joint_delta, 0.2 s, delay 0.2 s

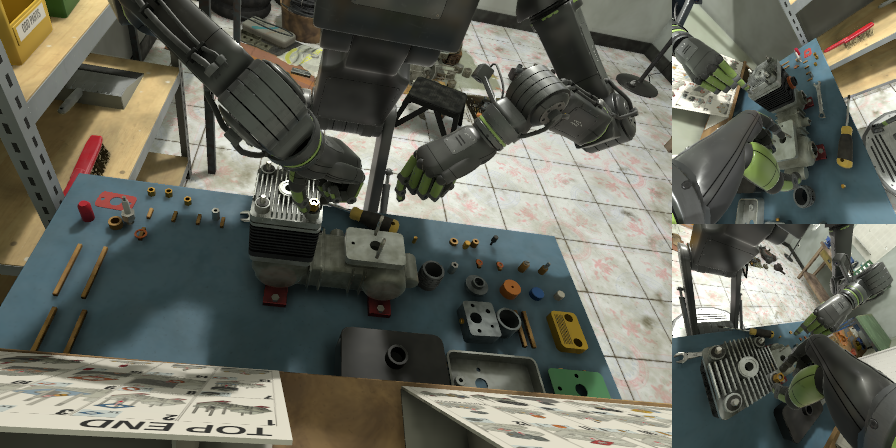R joints 88 33 -93 77 126 -82 -88, 466 -109 226, 0 0 -100, -62 79 0, 10, tips 15 29 124, 15 65 126, 6 43 72, -10 40 66, -22 39 60. L joints 39 40 -46 124 66 -77 -8, 371 73 181, -1 0 -100, -31 95 0, 39, tips 15 -10 124, 15 -84 125, 7 -43 74, -10 -40 66, -21 -39 60. Torso joints 460. Base. Camera 891 -154 662, -66 13 -74, -1 98 18

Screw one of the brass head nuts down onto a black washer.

R508361486365447257138501t500501501i500500500m500500502r500500499l500500500 L499500500501499501500500t500501501i500500500m500500499r500500499l500500500 T501 B500500500
